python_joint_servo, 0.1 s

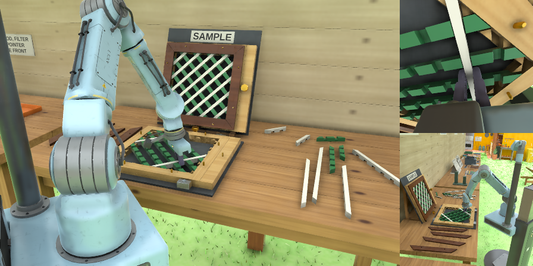R joints -68 44 -33 124 47 23 -8, 395 281 34, 14 -2 -99, -7 -100 1, 11. Torso joints 517. Base. Camera -24 -606 524, 45 81 -37, 87 -49 0
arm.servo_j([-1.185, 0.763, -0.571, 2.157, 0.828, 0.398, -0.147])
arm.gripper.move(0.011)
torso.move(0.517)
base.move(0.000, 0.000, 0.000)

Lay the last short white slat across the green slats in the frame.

arm.servo_j([-1.179, 0.767, -0.563, 2.156, 0.834, 0.392, -0.150])
arm.gripper.move(0.000)
